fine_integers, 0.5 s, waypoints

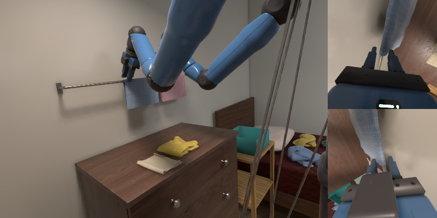R 718 -208 568, 58 0 -82, 82 0 58, 34. L 719 -6 569, 58 0 -82, -82 0 -58, 34. Base. Camera -98 546 558, 70 -69 -18, -71 -70 -10
71775,-20752,56773,18691,18655,5932,3422,71867,-597,56887,-18750,18680,-5994,3418,0,0,0

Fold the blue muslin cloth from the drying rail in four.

72741,-20820,55450,18919,18882,5613,2964,72836,-562,55613,-18947,18873,-5690,2961,-1,5,2
